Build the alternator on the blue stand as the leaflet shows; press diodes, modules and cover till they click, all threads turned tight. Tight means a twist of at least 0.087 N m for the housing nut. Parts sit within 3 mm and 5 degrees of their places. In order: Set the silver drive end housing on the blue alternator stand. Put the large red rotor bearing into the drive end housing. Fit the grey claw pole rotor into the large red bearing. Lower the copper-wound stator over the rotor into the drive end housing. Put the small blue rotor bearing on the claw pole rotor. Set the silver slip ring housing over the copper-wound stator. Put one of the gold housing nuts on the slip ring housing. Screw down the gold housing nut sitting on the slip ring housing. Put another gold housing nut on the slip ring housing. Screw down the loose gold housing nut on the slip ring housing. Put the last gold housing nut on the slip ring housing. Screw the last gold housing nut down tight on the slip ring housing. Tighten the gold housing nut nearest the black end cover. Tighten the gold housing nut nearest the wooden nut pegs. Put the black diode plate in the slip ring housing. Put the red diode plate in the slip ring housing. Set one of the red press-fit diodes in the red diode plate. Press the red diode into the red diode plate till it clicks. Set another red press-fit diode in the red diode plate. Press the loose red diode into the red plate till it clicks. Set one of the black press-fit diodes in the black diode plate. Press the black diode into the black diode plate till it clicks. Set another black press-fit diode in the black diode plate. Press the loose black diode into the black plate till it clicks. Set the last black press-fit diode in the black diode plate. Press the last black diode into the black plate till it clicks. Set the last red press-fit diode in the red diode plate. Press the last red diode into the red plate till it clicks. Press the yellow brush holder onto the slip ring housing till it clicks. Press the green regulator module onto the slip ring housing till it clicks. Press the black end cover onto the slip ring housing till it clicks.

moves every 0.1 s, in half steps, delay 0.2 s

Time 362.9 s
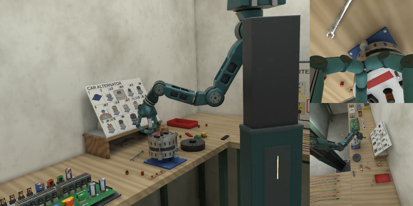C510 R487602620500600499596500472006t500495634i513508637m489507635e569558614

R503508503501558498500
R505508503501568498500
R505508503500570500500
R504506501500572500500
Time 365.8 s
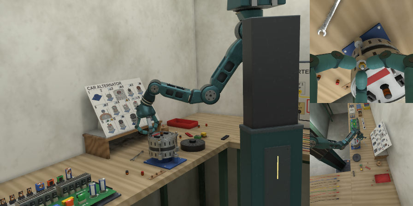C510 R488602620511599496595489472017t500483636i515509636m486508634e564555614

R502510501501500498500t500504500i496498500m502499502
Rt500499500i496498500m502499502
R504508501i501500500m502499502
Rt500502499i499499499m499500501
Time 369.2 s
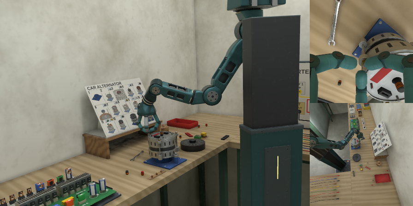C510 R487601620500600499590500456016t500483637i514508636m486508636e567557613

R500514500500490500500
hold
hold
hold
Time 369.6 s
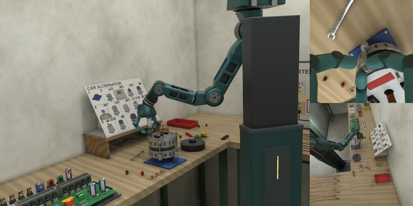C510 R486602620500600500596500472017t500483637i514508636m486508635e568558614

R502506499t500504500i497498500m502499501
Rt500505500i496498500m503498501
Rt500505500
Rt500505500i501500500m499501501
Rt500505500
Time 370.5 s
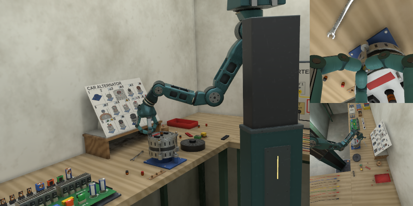C510 R486602620500600499596500472009t500492637i514508636m488507635e568558614

Rt500514487i479488482m520489483
Rt500520481i471483469m527484471
Rt500516484i470483468m527484470
R502506501502508499500m527484471
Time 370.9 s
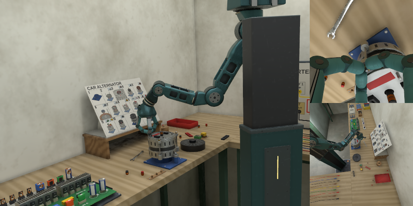C510 R486602620499600499596500472004t500498632i514508636m489506635e568558614

R505506503502534499500
R505506505501558498500
R507506504499568498500
R507506502500570500500t500512487
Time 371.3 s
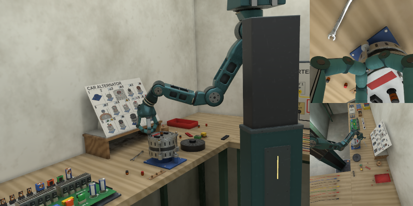C510 R486602621499600500590500457003t500501631i514508637m489506635e567557613

R508506500500570500500
R508504498500570500500t500513488i472484470m528484472
R507504496501570498500i473484471
R507504494501560498500
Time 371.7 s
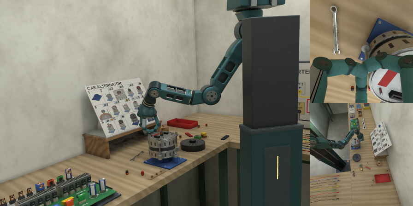C510 R487603622499600499558500419001t500502630i510506634m490506633e562554611

R507506494502536499500
R504506493t500512489i474485473m526485475
Rt500509492i478487479m522487480
Rt500505495i482490484m518489485
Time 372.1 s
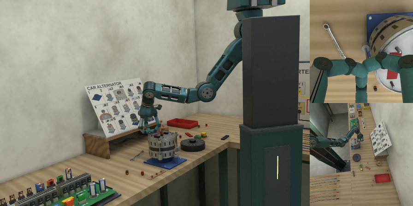C510 R488602623500600500528500404000t500502630i510506635m490506634e558551610

R502504491t500503497i484491487m516491488
R502498491t500496500i491495492m510494493
R502494491500490500500t500485504i501500499m499500500
R499490490500454500500t500479506i507504502m493504503
R497488488500420500500
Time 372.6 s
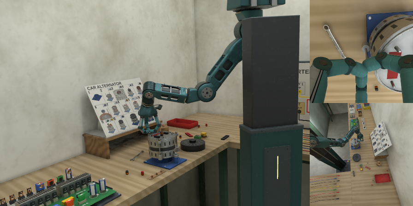C510 R488602623500600500528500404000t500501630i510506635m490506634e558552610

R499492490501404502500i505503501
R503500495501404502500t500498500i502501500m498501501
R500504500501416502500
R499508502500434500500t500501500i499500500
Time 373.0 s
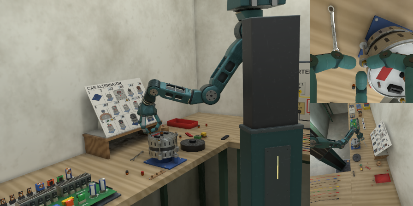C510 R488600620500600500577500437022t500481637i517510637m483510637e566557612

R501512502500464500500m501499500
R502514499
Rt500501500i499499499m502499500
R502508499499500498500i499499500m500500501
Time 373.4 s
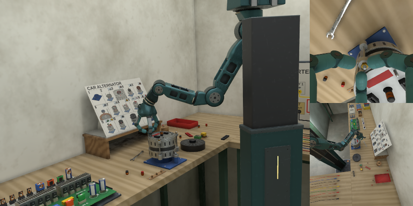C510 R487602620500600500596500471020t500482636i516509637m485509636e569558614

Rm499500502
hold
Rt500503500i497498500m501499502
Rt500505500i495497500m502499502
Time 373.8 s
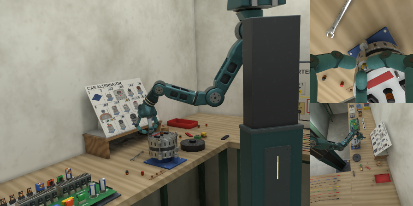C510 R487602620500600499596500472018t500482636i515509637m486508635e569558614

Rm503499502
Rt500504500i498499499m503498501
Rt500504500i500500499m499501501
Rt500504500i500500499
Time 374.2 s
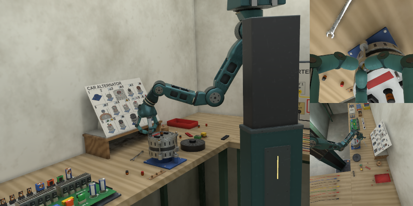C510 R487602620500600499596500472011t500487636i513507637m488507636e569558614

R502508501t500504500
Rt500504500
Ri499499499
Rt500505495i490494493m508495495
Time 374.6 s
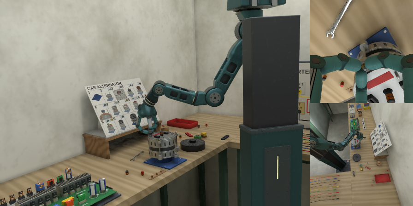C510 R487602620500600499596500472008t500492636i513508637m488507635e569558614

Rt500512488i480489482m518490485
Rt500518481i473484470m526485473
R502506501502510499500t500518482i472484468m527485471
R502506501502534499500
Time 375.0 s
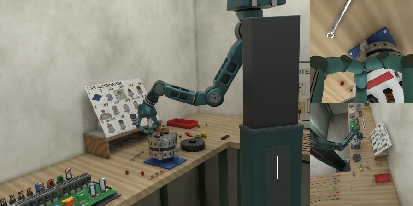C510 R487602620500600499596500472005t500495634i513507636m489507635e569558614

R503506503502558499500
R505506503501568498500
R504506501501572498500
R504506501502572499500
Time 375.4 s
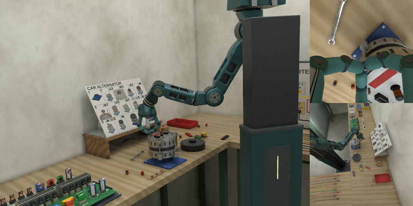C510 R487602620500600499581500442006t500495634i513507636m488507635e566557612

R504506501500572500500
R506506498499572498500
R505506495502564499500t500515484i471484468m528484468
R504506493502538501500t500514485m528484469
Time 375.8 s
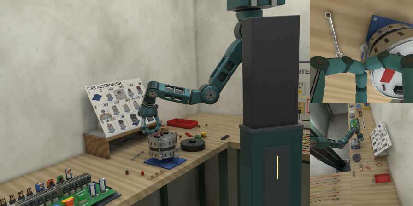C510 R488602622500600499542499409004t500499632i512507636m487507636e560553610

Rt500511488m529483468
Ri473484469
Rm529483468
Rt500508493i480489482m522488481
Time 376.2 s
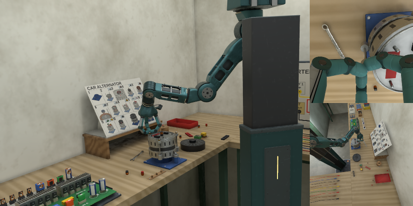C510 R488602622500600499528499404003t500501631i511507636m487508637e558551609

R502502491t500502498i495497496m506496496
R501498489t500499500i501500500m500500501
R501492489t500498500i501501500m499501500
R502488491t500497500i502501500m498501500
R500484494t500498499i502501500m497502500
R499484498t500491501i505503500m495503500
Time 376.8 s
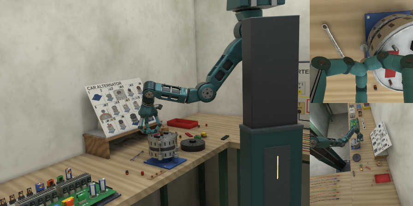C510 R488601621500600499528499404005t500498632i513507636m487508637e558552609

R501492502500502500500t500488503i504502500m497502500
R499498504t500488504i501501500m499500500
Rt500493503i499499500m502499499
R500500500t500496502
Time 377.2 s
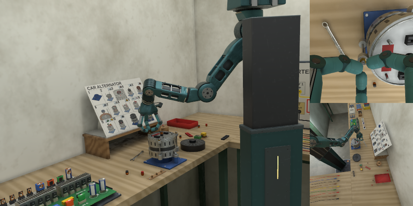C510 R488599621500600500527500404017t500489633i516510636m482510637e558551609

R502502499500488500500
R499506498500452500500t500499501m501499500
R499510498497418497500
R503508495489404489500
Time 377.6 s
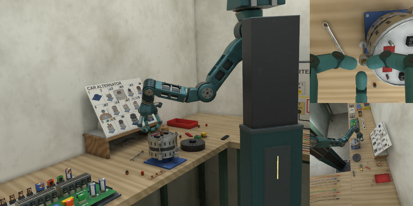C510 R488599621500600500535500406018t500483636i515509636m484509636e560553609

R505504495483404484500
R501504498489414491500
R498508501497432497500
R500512500500464500500
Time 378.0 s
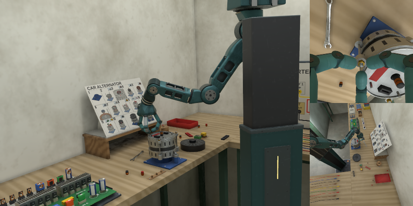C510 R489601620510599494586488450018t500483636i515509636m485509636e563555614

R502512499
R504512499
R504510501499500498500
Rm498501503
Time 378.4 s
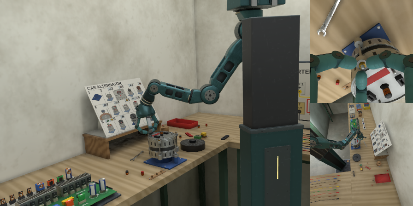C510 R488602619511599496595488472017t500483636i515509636m486508634e563555614

R503508503m497502504
Rt500504500i497498500m500500503
Rt500505500i496498500m502499503
Rt500505500i496498500
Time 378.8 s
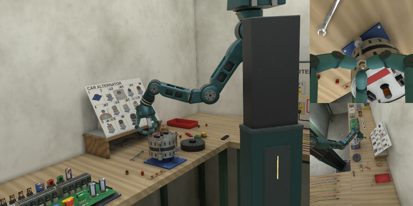C510 R488602619511599496595488472017t500483637i515509636m487508634e563555615

Rt500499500i496498500m502499502
Rt500499499i499500500m502499502
Rm502499502
Ri501500500m502499502
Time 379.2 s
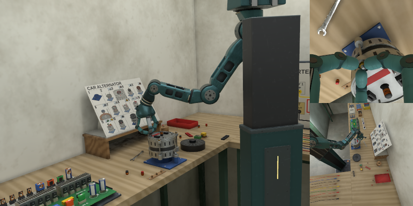C510 R488602619511599496595488472010t500486637i512507637m490506634e563555615

Rt500506496i491495494m506497496
Rt500515489i480489482m516491485
Rt500523481i473484470m524486473
R503508503502506499500t500523480i472484468m525485471
R503508503502524499500
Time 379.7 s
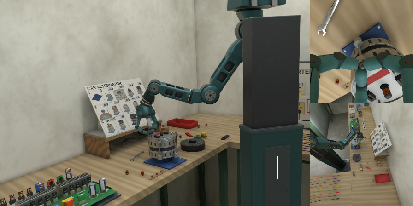C510 R488602619511599496595488472009t500486636i511506636m491505635e563555615

R503508503501540498500
R503508503501546498500
R505508503499548498500
R506508500499548498500m524486472
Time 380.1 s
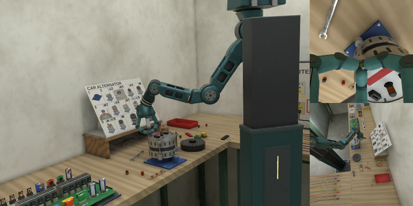C510 R488602619510599495589489455008t500487636i512507636m492505635e563555613

R506508500499550498500
R506508500499552498500i469482467
R506508500501552498500m523487473
R506508498501550498500t500518483m524486471
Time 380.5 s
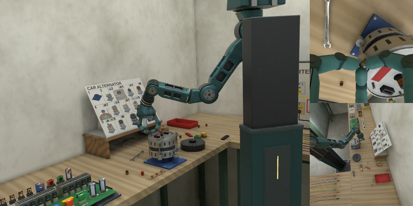C510 R488602620507599491570488429009t500487636i515508637m493504634e561553613

R505510496499550498500i469482466
R505510495500550500500m525485469
R502510493500544500500t500517484i471483467m526485468
R500510494500528500500
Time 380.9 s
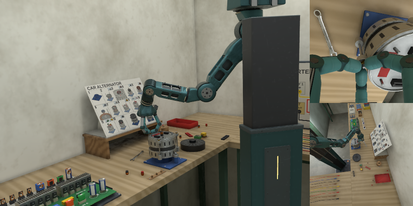C510 R488602620505599489542487410006t500491634i512507637m490506636e558551612

Rt500514488
hold
hold
R498504492502504501500t500509493i480488481m521488481
